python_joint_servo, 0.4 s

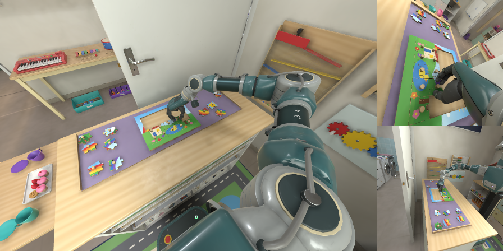R joints 85 66 -99 97 110 -47 -40, 531 -227 41, -1 -1 -100, 50 87 -1, 21, tips 15 29 125, 24 64 126, 6 65 125, -10 41 64, -22 40 58. Torso joints 623. Base. Camera 118 -44 541, 53 -33 -78, -53 -85 0
arm.servo_j([1.491, 1.149, -1.725, 1.693, 1.912, -0.822, -0.693])
arm.gripper.move(0.021)
arm.move_thumb(0.015, 0.029, 0.125)
arm.move_index(0.024, 0.064, 0.126)
arm.move_middle(0.006, 0.065, 0.125)
arm.move_ring(-0.010, 0.041, 0.064)
arm.move_little(-0.022, 0.040, 0.058)
torso.move(0.623)
base.move(0.000, 0.000, 0.000)

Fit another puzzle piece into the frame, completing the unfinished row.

arm.servo_j([1.563, 1.078, -1.763, 1.704, 1.893, -0.812, -0.581])
arm.gripper.move(0.020)
arm.move_index(0.023, 0.064, 0.126)
arm.move_middle(0.006, 0.065, 0.126)
arm.move_ring(-0.010, 0.040, 0.066)
arm.move_little(-0.021, 0.039, 0.060)
torso.move(0.621)
